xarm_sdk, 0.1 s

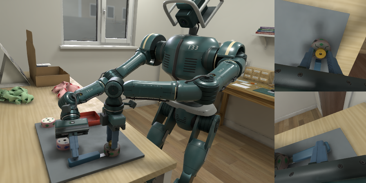R 682 -27 849, 33 72 -61, 91 -42 0, 0. L 551 10 862, 1 0 -100, 35 94 0, 37. Base. Camera 1001 489 1272, -73 -61 -31, -66 75 8
right.set_servo_cartesian([681.6, -26.9, 849.0, 179.6, -52.2, 65.7])
right.set_gripper_position(0)
left.set_servo_cartesian([551.4, 10.0, 861.5, 179.8, 0.7, 159.3])
left.set_gripper_position(287)
base.move(0.0, 0.0, 0.0)

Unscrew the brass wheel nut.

right.set_servo_cartesian([680.2, -28.3, 840.2, 180.3, -51.2, 65.0])
left.set_servo_cartesian([551.5, 10.3, 860.7, 180.0, 0.7, 159.1])
